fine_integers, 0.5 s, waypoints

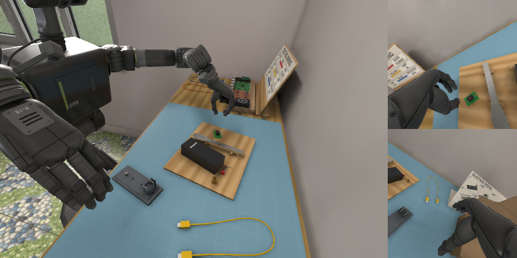R 476 -289 235, 0 0 -100, 100 0 0, 96, tips 15 -12 123, 21 106 124, 4 106 125, -13 107 122, -28 104 102. L 582 224 116, 0 0 -100, -91 -41 0, 21, tips 15 -29 124, 24 -64 125, 6 -64 125, -10 -40 66, -21 -39 59. Base. Camera 725 -391 495, -30 73 -61, 91 42 5
47585,-28876,23544,-22202,-22207,14,9600,1495,-1204,12306,2111,10565,12424,395,10633,12532,-1254,10668,12163,-2815,10436,10223,58175,22420,11599,26333,-17085,15,2057,1527,-2864,12399,2376,-6398,12490,578,-6444,12489,-995,-4029,6606,-2121,-3936,5947,0,0,0

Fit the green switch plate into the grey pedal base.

47589,-28916,23585,-22205,-22207,59,9600,1492,-1200,12307,2112,10562,12425,393,10631,12533,-1256,10666,12164,-2816,10434,10224,58641,21153,6792,27063,-15903,-21,2166,1478,-2845,12432,2329,-6493,12573,678,-6536,12523,-997,-4031,6512,-2133,-3916,5974,-11,-25,1
